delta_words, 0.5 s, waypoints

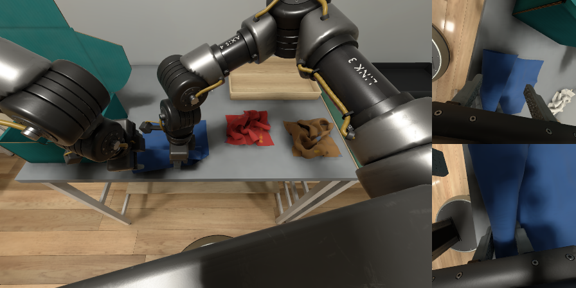R -123 497 285, -21 98 -3, -14 0 99, 32. L -215 420 269, -5 90 43, -11 -43 90, 75. Base. Head -14 55. Camera 514, 0 82 57, 100 0 0

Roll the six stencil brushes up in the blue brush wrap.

R down 1 close 2 L right 0
